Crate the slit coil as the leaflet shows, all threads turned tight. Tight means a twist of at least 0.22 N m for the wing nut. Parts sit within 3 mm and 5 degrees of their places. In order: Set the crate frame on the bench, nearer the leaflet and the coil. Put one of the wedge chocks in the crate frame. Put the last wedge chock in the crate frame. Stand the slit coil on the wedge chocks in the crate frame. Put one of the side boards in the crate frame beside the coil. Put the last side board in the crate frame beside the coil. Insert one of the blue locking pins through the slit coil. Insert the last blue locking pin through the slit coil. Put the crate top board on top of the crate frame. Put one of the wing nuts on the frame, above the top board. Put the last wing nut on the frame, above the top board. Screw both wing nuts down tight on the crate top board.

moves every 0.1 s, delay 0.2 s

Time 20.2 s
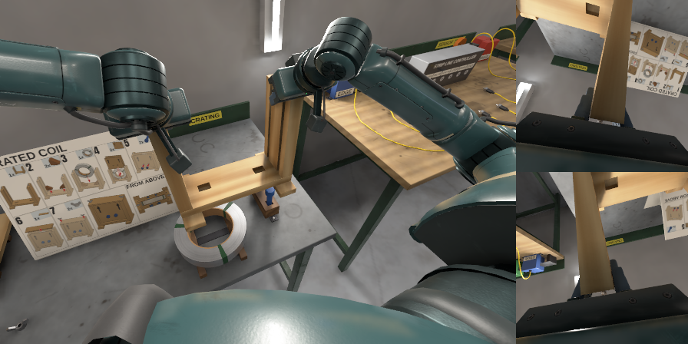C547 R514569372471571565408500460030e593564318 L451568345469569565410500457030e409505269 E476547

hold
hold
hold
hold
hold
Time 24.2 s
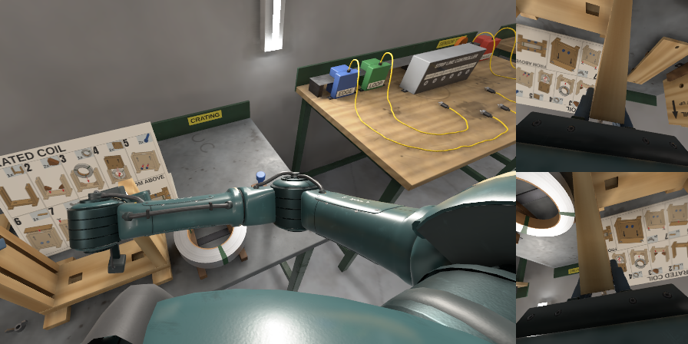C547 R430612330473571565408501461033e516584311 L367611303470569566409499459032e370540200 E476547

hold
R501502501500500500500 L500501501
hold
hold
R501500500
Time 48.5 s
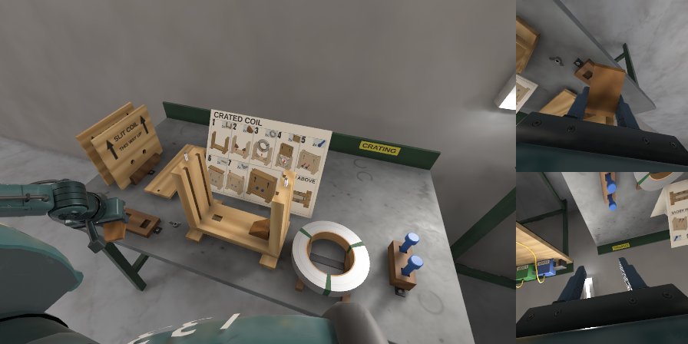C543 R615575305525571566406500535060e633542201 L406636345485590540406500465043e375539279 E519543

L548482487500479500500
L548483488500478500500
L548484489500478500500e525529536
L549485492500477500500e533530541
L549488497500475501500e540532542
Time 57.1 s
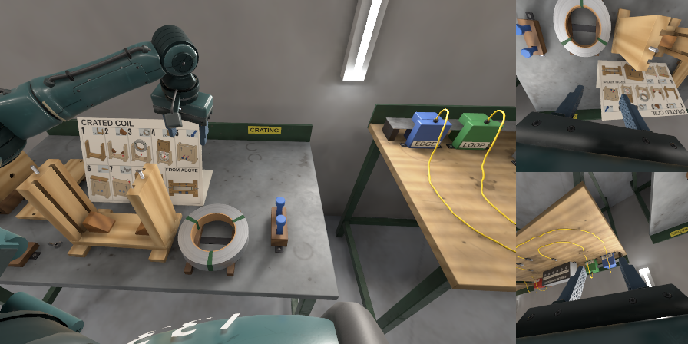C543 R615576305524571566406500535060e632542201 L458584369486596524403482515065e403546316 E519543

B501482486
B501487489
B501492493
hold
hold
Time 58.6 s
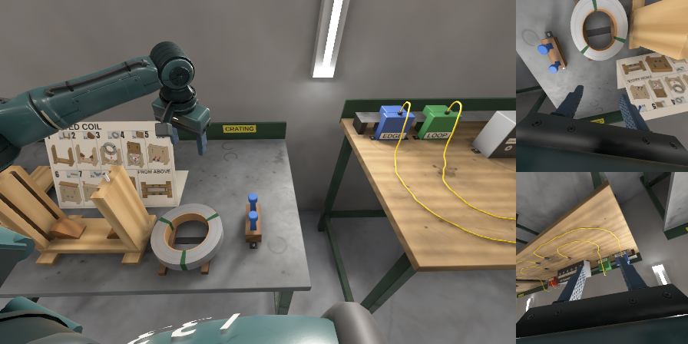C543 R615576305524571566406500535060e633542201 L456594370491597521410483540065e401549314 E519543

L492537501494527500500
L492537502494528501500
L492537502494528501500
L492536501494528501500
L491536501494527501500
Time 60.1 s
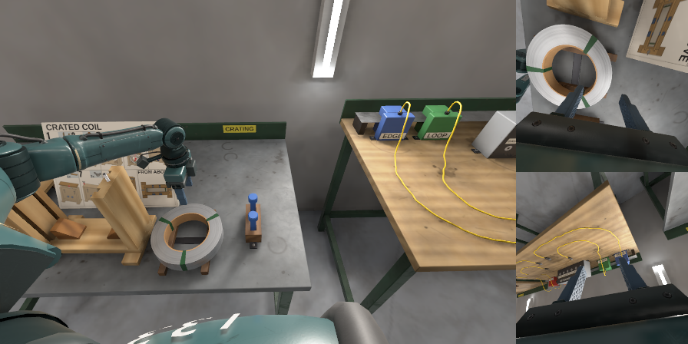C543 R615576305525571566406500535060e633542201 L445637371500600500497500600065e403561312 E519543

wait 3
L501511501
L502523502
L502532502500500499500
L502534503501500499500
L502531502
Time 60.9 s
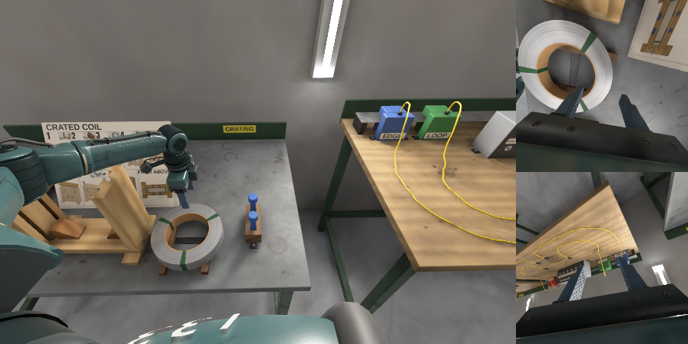C543 R615576304525571566406500535060e633542201 L446645372500600500497500600065e406564313 E519543

L501526501
L500523500
L500522500
L500521500
L500518500
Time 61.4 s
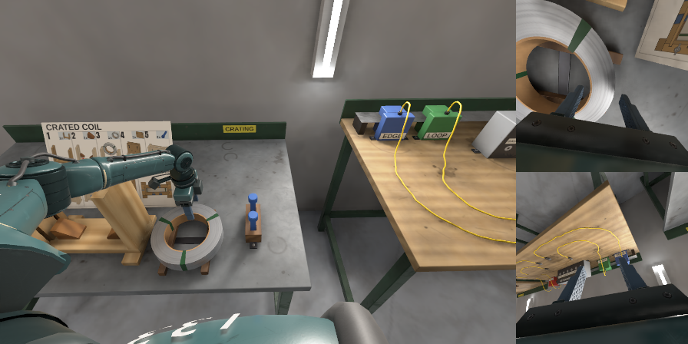C543 R615576305525571566406500535060e633542201 L446660372500600501497499600065e412571314 E519543

L500511500
hold
hold
hold
L500500500500500500460
L500500500500500500460
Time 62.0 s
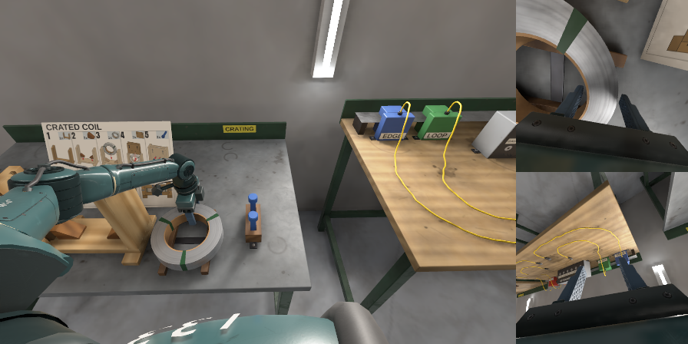C543 R615576305525571566406500535060e633542201 L446665372500600501497499600065e414574314 E519543

L500500500500500500460
L500500500500500500460
L500500500500500500460
L500500502500500500490
L501500502500500500490
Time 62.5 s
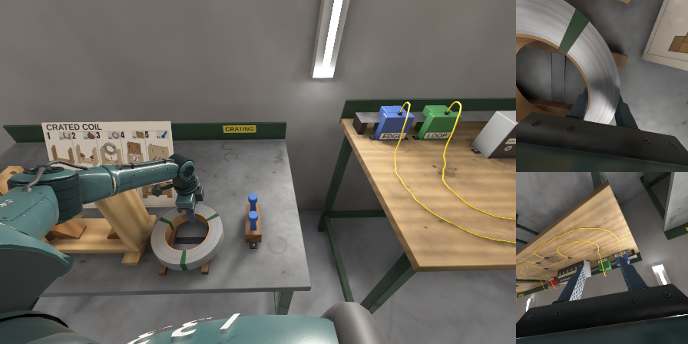C543 R615576305525571566406500535060e633542201 L446665372500600501497499600040e414574314 E519543

L501500502500499500490
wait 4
L500494501504499500500
L500487500509499500500
L500479499514499500500e472483492
L500475497516500500500
L501475495516500500500
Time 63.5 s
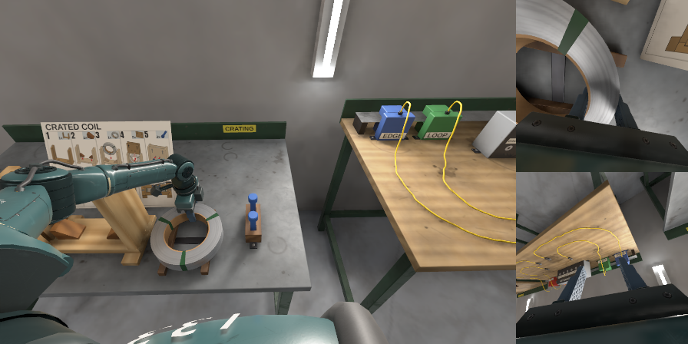C543 R615576304525571566406500535060e633542200 L446662371500600507497493600040e408570311 E519543

L501473493516500500500
L501474492516499500500
L500475491516499500500
L501477489515500499500
L501477488515500499500
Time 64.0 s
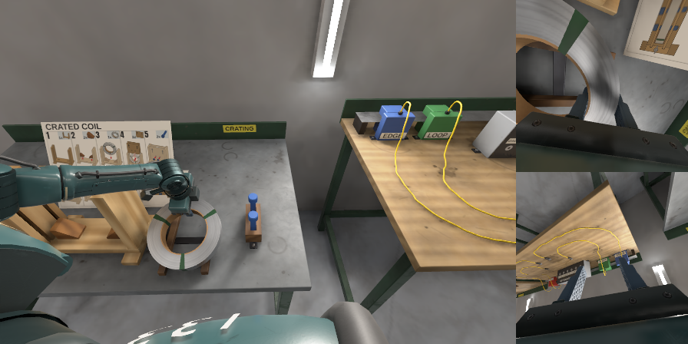C543 R615576304525571566406500535060e633542200 L446649369498593536497464593040e395563304 E519543

L501478487515500499500
L500479486515500499500
L500480486515500499500
L500481485515500500500
L500482484515500500500
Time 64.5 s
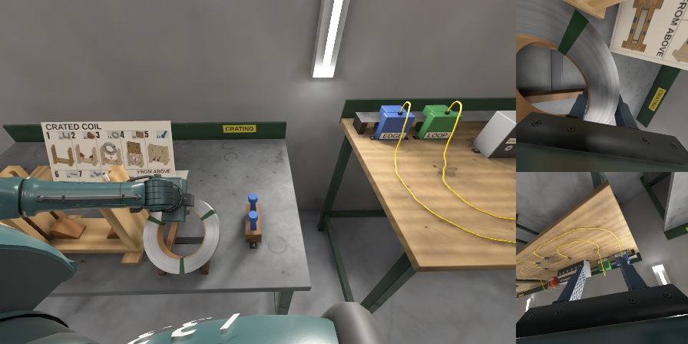C543 R615576304525571566406500535060e633542201 L446638362498579561498439579040e387560296 E519543

L500482483516500500500
L500484482515500500500
L500485482515500500500
L501485482515500500500
L501485483516500500500
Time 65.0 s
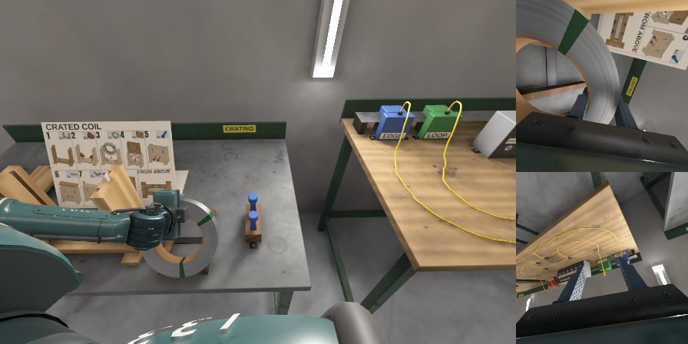C543 R615576304525571566406500535060e633542201 L446629352498557582498418557040e384560291 E519543

L501484487516500500500
L501482493516500500500
L501478499517500500500
L501474502516500500500
L502474500514500500500
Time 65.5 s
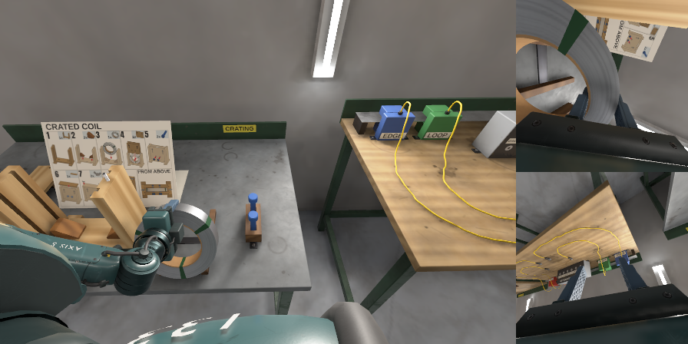C543 R615575304525571566406500535060e633542200 L447623346498534594498406534040e384565289 E519543

L501474500515500500500
L501475500515500501500
L500476498514500501500
L501481484510500500500e503503500
L501488468506500500500
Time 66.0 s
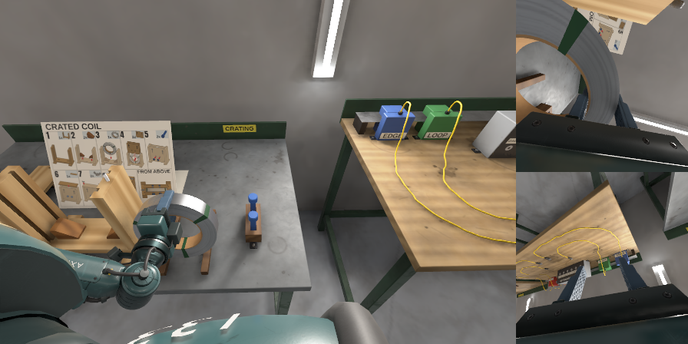C543 R615575304525571566406500535060e633542200 L447612346497508600500400508040e385567288 E519543

L499493459
L493494461
L486495473
L482495486
L487495495
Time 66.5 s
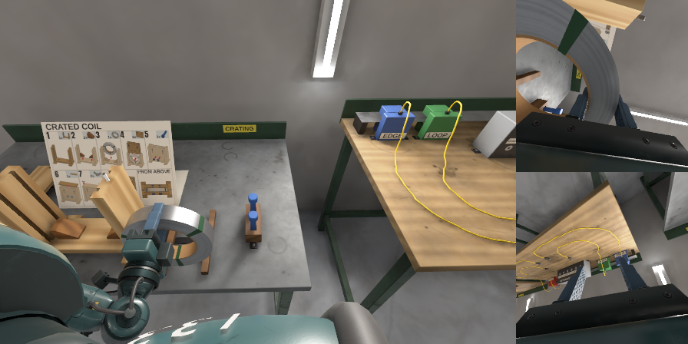C543 R615576304525571566406500535060e633542200 L445609330497502600499400502040e383567285 E519543

hold
hold
L501495499
L500495499502500500500
B498503500
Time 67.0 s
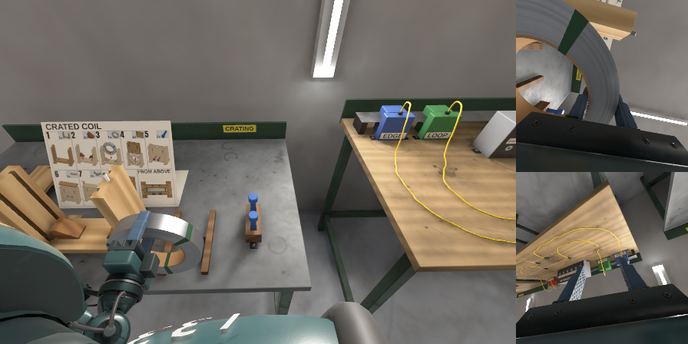C543 R615576304525571566406500535060e633542200 L440609328497501600500400501040e382565284 E519543

B496508500
B493513500
B490518500
B487523500
L500496499502500500500 B485527501
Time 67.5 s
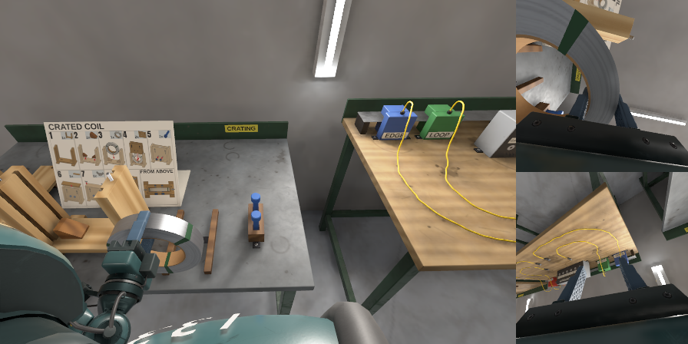C543 R615576304524571566406500535060e631542200 L440609327497500600499400500040e380565283 E519543

L500496499 B483531501
B482533500
B481536500
B480537500
B479537500
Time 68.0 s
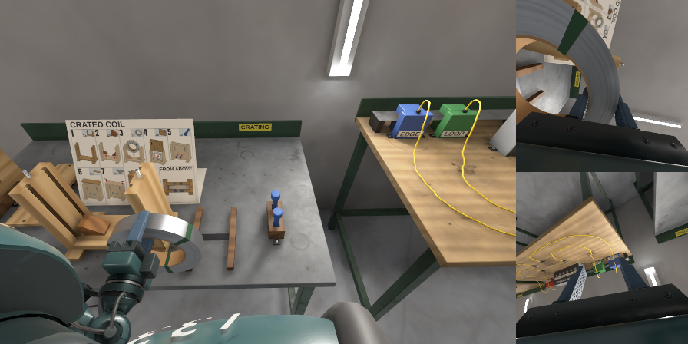C543 R615576304525571566406500535060e631542200 L440609327497500600499400500040e380565283 E519543

B480536500
B481535501
B482534501
B483531500
B485528500
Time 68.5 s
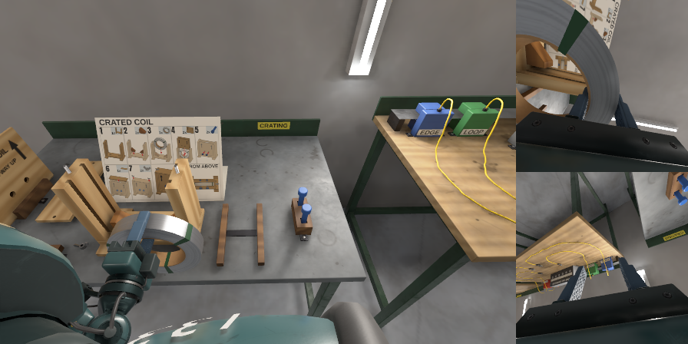C543 R615576304525571566406500535060e631542200 L440609327497500600500400500040e380565283 E519543

B487524500
B489519500
B492514500
B495508500
hold
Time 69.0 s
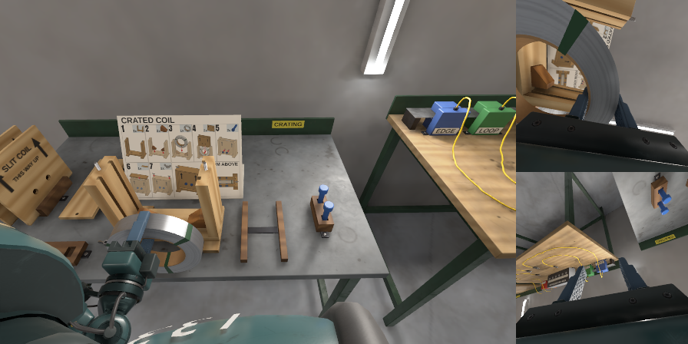C543 R615575304525571566406500535060e633542200 L440609327497500600499400500040e382565284 E519543

L502495500
hold
hold
hold
hold
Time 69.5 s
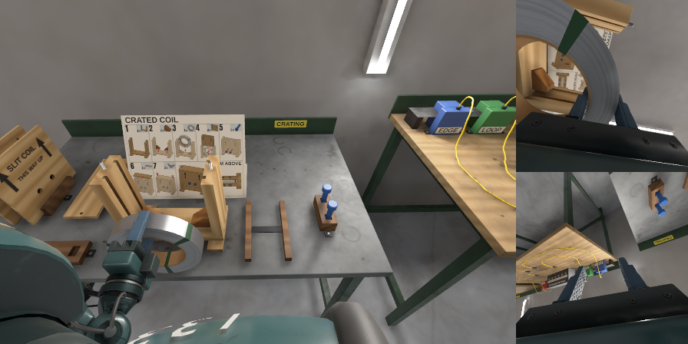C543 R615576304525571566406500535060e633542200 L440609328497500600499400500040e382565284 E519543

hold
L498496509
L496496521500501500500
L494494531
L495494534501501501500
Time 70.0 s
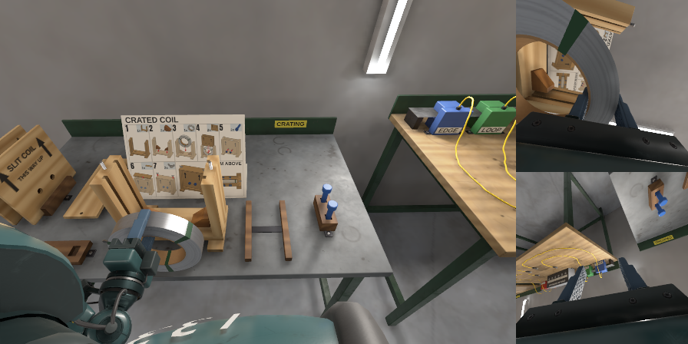C543 R615576304525571566406500535060e633542200 L439610332498501600499400501040e381563284 E519543

L495494530501501501500
L496494522
L497494511500500500500
hold
L501495499
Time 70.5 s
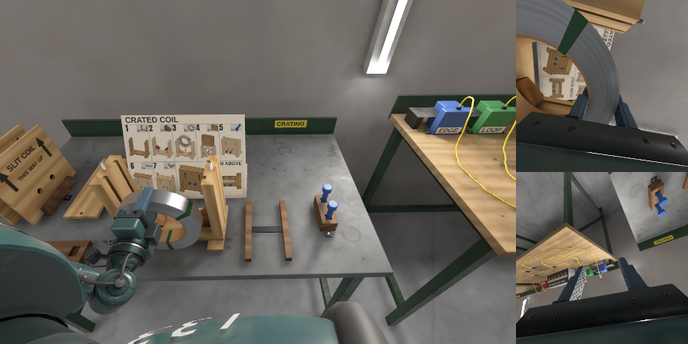C543 R615576304525571566406500535060e633542200 L436609345499501600500400501040e381559285 E519543

hold
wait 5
L502494498
hold
hold
hold
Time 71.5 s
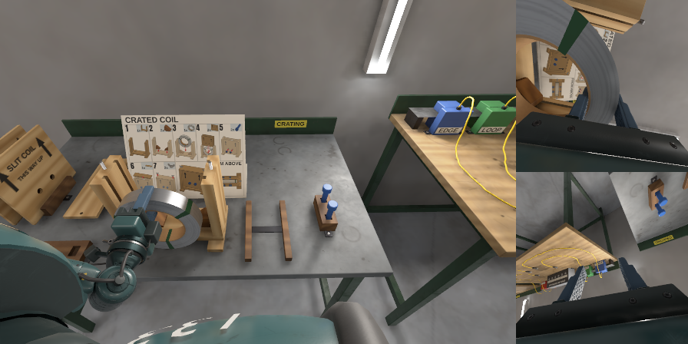C543 R615576304525571566406500535060e633542200 L437609345499502600500400502040e380559285 E519543

L501495510
L501495520502501500500
L500494528
L500496529502500500500
L501495527502500500500
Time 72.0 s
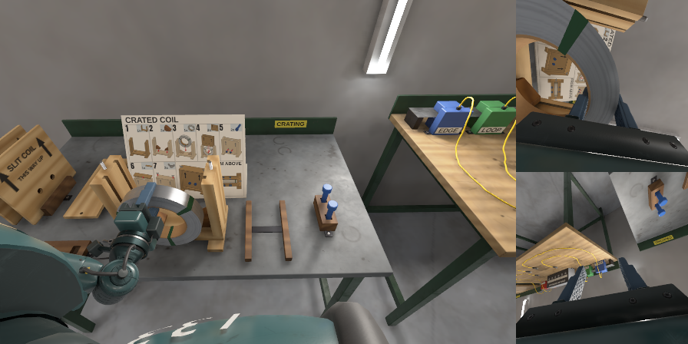C543 R615576304525571566406500535060e633542200 L437608351500501600500400501040e381559286 E519543

L501495524
L501496518
L500496513
L500499507
L500501503
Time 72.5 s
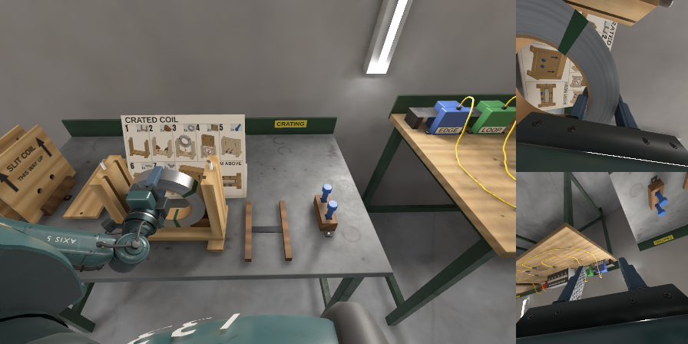C543 R615576304525571566406500535060e633542200 L437609364500500600499400500040e383561288 E519543

L501503499
L501502498
L501499499502500500500
hold
hold
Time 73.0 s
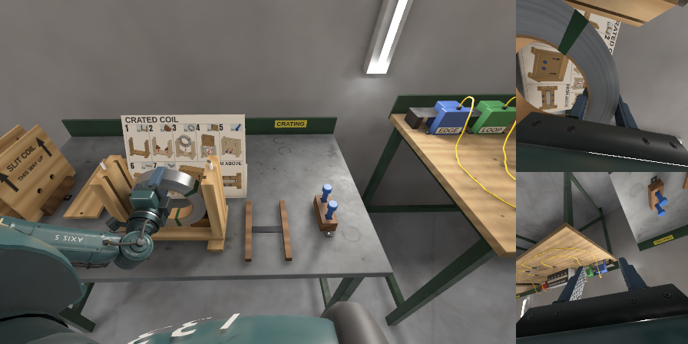C543 R615576304525571566406500535060e633542200 L436612365499500600500400500040e384563289 E519543

L502501499500500500522
hold
hold
hold
hold
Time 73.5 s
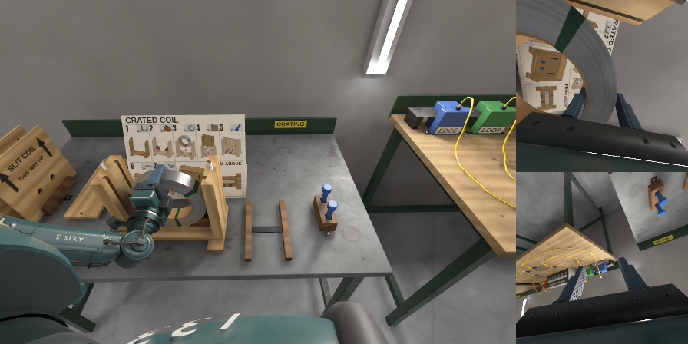C543 R615576305525571566406500535060e633542201 L437611366499499600500400499058e384563290 E519543

hold
hold
hold
hold
hold
L499501500
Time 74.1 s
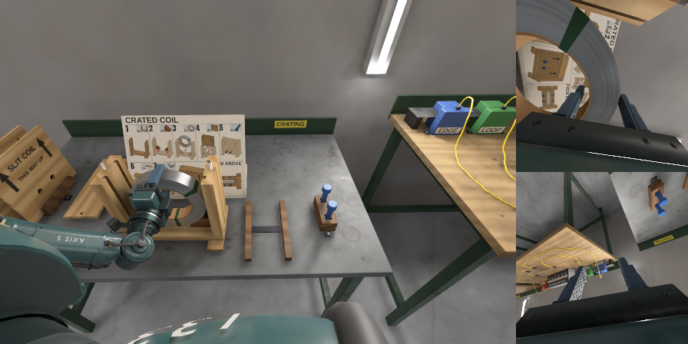C543 R615576305525571566406500535060e633542201 L437612366499499600500400499062e384563289 E519543

L499502501
hold
hold
hold
L500499489
L500498478
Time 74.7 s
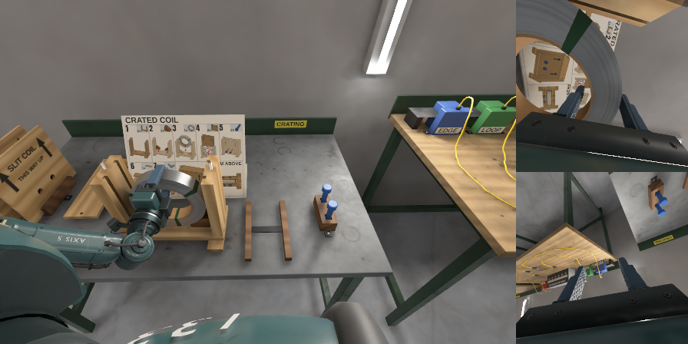C543 R615576305525571566406500535060e633542201 L436613366500499600500400499062e384563290 E519543

L499498471
L500498469
L500499466e497496497
L499497466500499499500
L497490475496497495500
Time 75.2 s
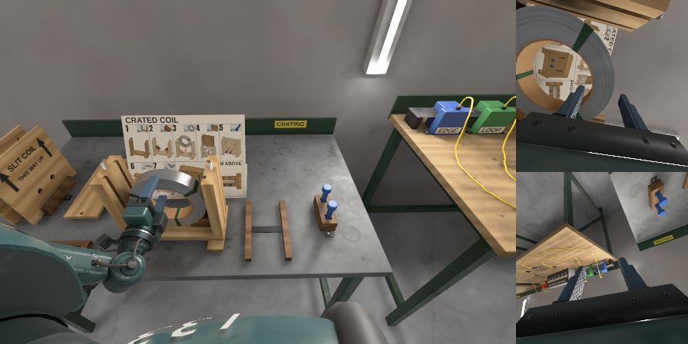C543 R615576305525571566406500535060e633542201 L436612351500500600500400500062e382561287 E519543

L495484486490494491497
L492475501486491487500
L491470512483489484494
L490468517481488483500
L490469517480488483494
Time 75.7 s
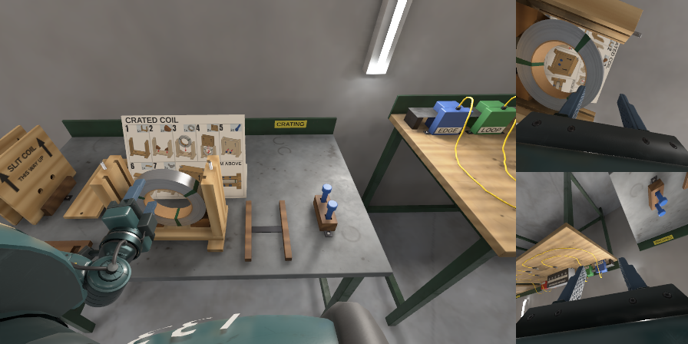C543 R615576305525571566406500535060e633542201 L433602346489520597480403517054e377549283 E519543

L491473517480489483500
L490477518480488482493
L489482521480488482500
L488487524480488482494
L487494528480488482500
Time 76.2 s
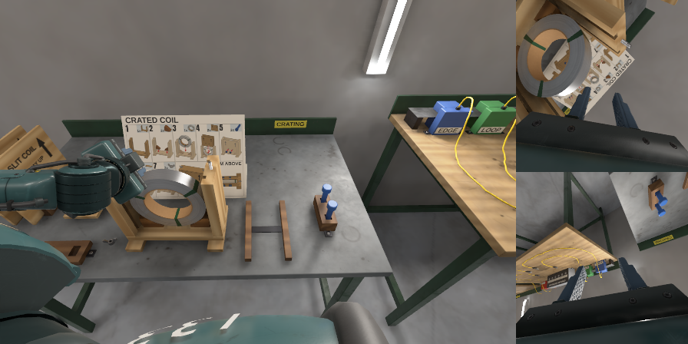C543 R615576305525571566406500535060e633542201 L428587357482557580445426540041e374536277 E519543

L487501531480488482495
L487507532480488482500
L487511532479488482500
L487514530480488482500
L488516529482488483500
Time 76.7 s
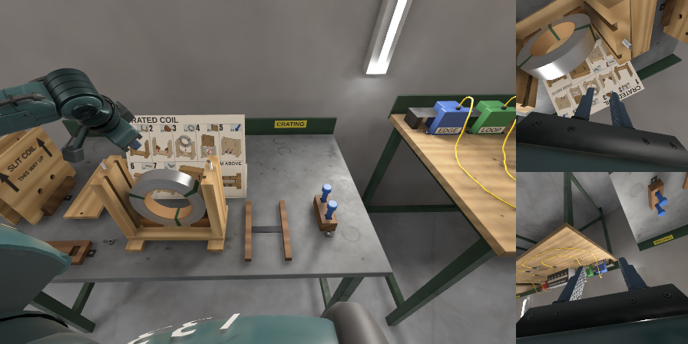C543 R615576305525571566406500535060e633542201 L420588373492586550417466545030e378542286 E519543

L490516524484490486500
L492514520487492489500
L494511515491493492500
L496508510494495494500
L497504505
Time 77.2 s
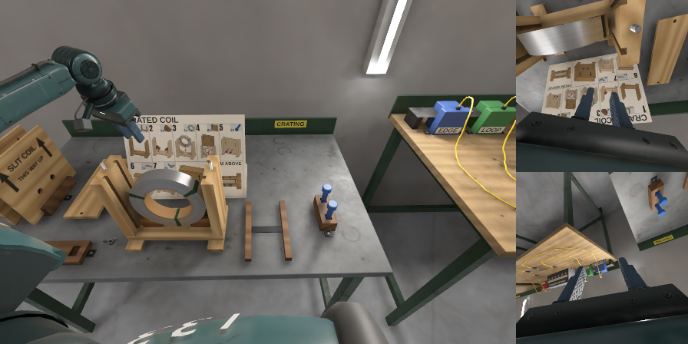C543 R615576304525571566406500535060e633542201 L416595385509596525406500534030e387551300 E519543

hold
L500500500500500500500
L500500500
hold
hold
B501502502
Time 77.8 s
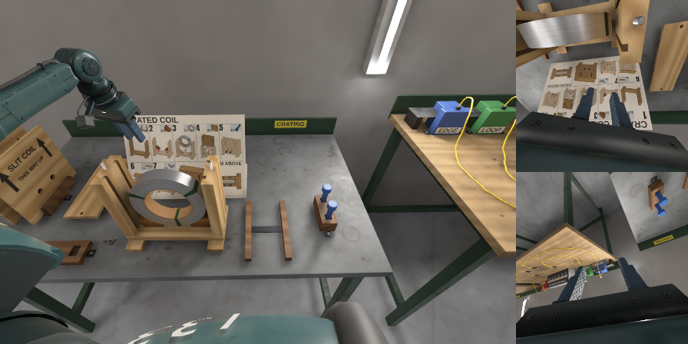C543 R615576305525571566406500535060e633542201 L415596386512597523405504532030e389551302 E519543

B504506506
B507512510
B510517514
B512522518
B514526523
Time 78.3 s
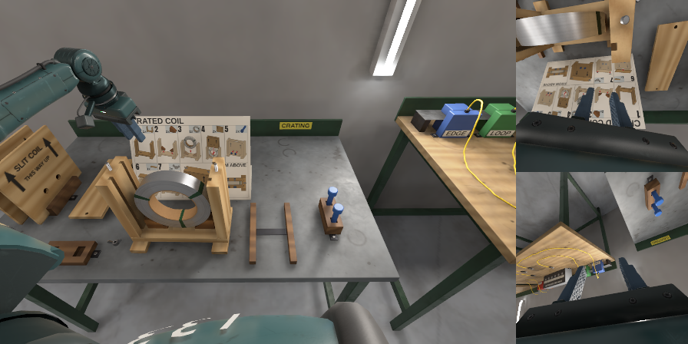C543 R614576305524571566406500535060e632542201 L415596386511597523405504532030e389551302 E519543

B516529526
B517532528
B519535530
B520537531
B520538532
